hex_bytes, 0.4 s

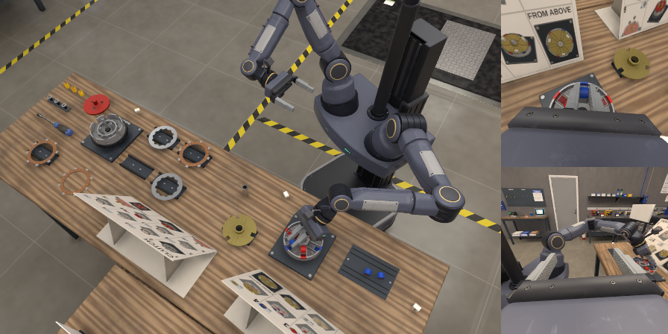R 105 1045 961, 77 7 -63, -63 -9 -77, 110. L 58 1236 509, -63 70 -32, -45 0 90, 17. Base. Camera 1329, -6 84 55, 100 7 0

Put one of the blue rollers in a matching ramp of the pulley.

8008008008008008000007637FB89F800800800E3F800800800
